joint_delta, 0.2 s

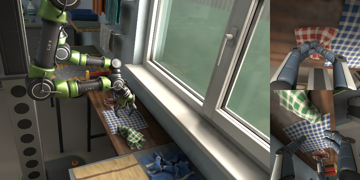R joints -5 -23 113 -6 -49 -155, 386 -184 119, 4 17 -99, -97 25 0, 47, tips 0 -33 146, 12 32 147, -12 31 147. L joints -9 0 81 40 -77 91, 443 94 49, -1 0 -100, 0 -100 0, 0, tips 0 9 141, 12 -1 145, -12 -4 143. Torso joints 779. Base. Camera -38 -1076 822, 41 77 -48, 90 -42 10

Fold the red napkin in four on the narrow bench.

R500500499500500500501t500500500i500500500m500500500 L492498497501505500500t500479487i500521488m500513492 B500500500
